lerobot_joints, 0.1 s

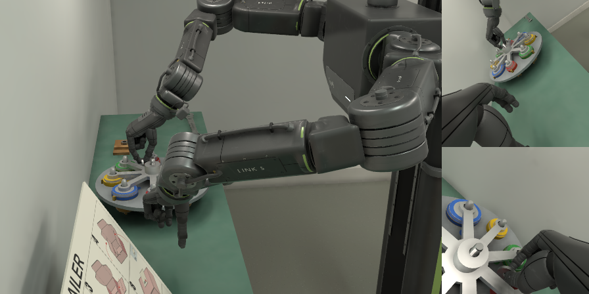R joints 94 27 -113 101 50 -63 90, 559 -57 868, 0 0 -100, 100 2 0, 0, tips 13 33 104, 14 46 104, 5 37 56, -8 34 50, -18 34 45. L joints 92 66 -107 93 122 -50 -58, 507 282 878, 0 0 -100, -34 94 0, 62, tips 13 -2 105, 20 -77 106, 5 -77 105, -9 -34 55, -18 -33 50. Torso joints 680. Base. Camera 539 1175 1419, -12 -91 -39, -99 13 1
{"right_j1.pos": 94.4, "right_j2.pos": 26.9, "right_j3.pos": -112.8, "right_j4.pos": 101.5, "right_j5.pos": 49.5, "right_j6.pos": -63.0, "right_j7.pos": 89.9, "right_grip.pos": 0, "right_thumb_x.pos": 13.0, "right_thumb_y.pos": 33.3, "right_thumb_z.pos": 103.7, "right_index_x.pos": 14.0, "right_index_y.pos": 45.9, "right_index_z.pos": 104.5, "right_middle_x.pos": 5.4, "right_middle_y.pos": 37.1, "right_middle_z.pos": 56.1, "right_ring_x.pos": -7.9, "right_ring_y.pos": 34.4, "right_ring_z.pos": 50.0, "right_little_x.pos": -18.1, "right_little_y.pos": 33.9, "right_little_z.pos": 44.9, "left_j1.pos": 91.7, "left_j2.pos": 65.9, "left_j3.pos": -107.4, "left_j4.pos": 93.5, "left_j5.pos": 121.6, "left_j6.pos": -49.9, "left_j7.pos": -58.1, "left_grip.pos": 77, "left_thumb_x.pos": 13.0, "left_thumb_y.pos": -1.8, "left_thumb_z.pos": 104.7, "left_index_x.pos": 20.1, "left_index_y.pos": -76.7, "left_index_z.pos": 105.7, "left_middle_x.pos": 5.2, "left_middle_y.pos": -76.8, "left_middle_z.pos": 105.3, "left_ring_x.pos": -8.6, "left_ring_y.pos": -34.3, "left_ring_z.pos": 55.5, "left_little_x.pos": -17.7, "left_little_y.pos": -32.8, "left_little_z.pos": 49.9, "t1.pos": 680.2, "forward.pos": 0.0, "left.pos": 0.0, "turn_left.pos": 0.0}

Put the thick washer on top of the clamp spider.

{"right_j1.pos": 94.7, "right_j2.pos": 26.9, "right_j3.pos": -112.7, "right_j4.pos": 101.6, "right_j5.pos": 49.8, "right_j6.pos": -63.1, "right_j7.pos": 89.7, "right_grip.pos": 0, "right_thumb_x.pos": 13.8, "right_thumb_y.pos": 39.4, "right_thumb_z.pos": 101.8, "right_index_x.pos": 14.8, "right_index_y.pos": 40.4, "right_index_z.pos": 102.5, "right_middle_x.pos": 5.4, "right_middle_y.pos": 37.1, "right_middle_z.pos": 54.9, "right_ring_x.pos": -8.9, "right_ring_y.pos": 34.4, "right_ring_z.pos": 47.9, "right_little_x.pos": -18.0, "right_little_y.pos": 34.7, "right_little_z.pos": 43.8, "left_j1.pos": 91.7, "left_j2.pos": 65.9, "left_j3.pos": -107.4, "left_j4.pos": 93.4, "left_j5.pos": 121.6, "left_j6.pos": -49.9, "left_j7.pos": -58.1, "left_grip.pos": 78, "left_thumb_x.pos": 13.0, "left_thumb_y.pos": -2.0, "left_thumb_z.pos": 104.7, "left_index_x.pos": 20.2, "left_index_y.pos": -76.6, "left_index_z.pos": 105.8, "left_middle_x.pos": 5.2, "left_middle_y.pos": -77.3, "left_middle_z.pos": 105.7, "left_ring_x.pos": -8.7, "left_ring_y.pos": -34.2, "left_ring_z.pos": 54.8, "left_little_x.pos": -18.2, "left_little_y.pos": -33.1, "left_little_z.pos": 49.1, "t1.pos": 680.1, "forward.pos": 0.0, "left.pos": 0.0, "turn_left.pos": 0.0}
